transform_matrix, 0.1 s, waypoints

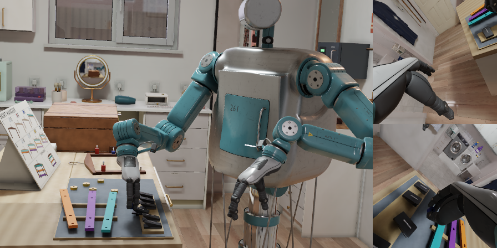R 505 -55 64, 0 0 -100, 50 87 0, 9, tips 15 35 124, 24 59 125, 7 59 125. L 380 291 125, 0 0 -100, -100 0 0, 96, tips 15 12 123, 21 -106 124, 4 -106 125. Base. Camera 1305 1147 530, -63 -76 -15, -78 63 5
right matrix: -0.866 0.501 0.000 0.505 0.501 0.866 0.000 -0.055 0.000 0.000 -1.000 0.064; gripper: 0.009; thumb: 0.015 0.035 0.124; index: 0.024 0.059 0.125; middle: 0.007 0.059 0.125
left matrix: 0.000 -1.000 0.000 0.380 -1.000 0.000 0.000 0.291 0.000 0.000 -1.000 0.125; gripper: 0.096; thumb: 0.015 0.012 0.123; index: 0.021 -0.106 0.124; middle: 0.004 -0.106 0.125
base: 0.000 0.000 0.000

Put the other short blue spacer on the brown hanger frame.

right matrix: -0.866 0.501 0.000 0.499 0.501 0.866 0.000 -0.063 0.000 0.000 -1.000 0.094; gripper: 0.000; thumb: 0.016 0.043 0.121; index: 0.023 0.054 0.124; middle: 0.006 0.056 0.123
left matrix: 0.000 -1.000 0.000 0.381 -1.000 0.000 0.000 0.291 0.000 0.000 -1.000 0.126
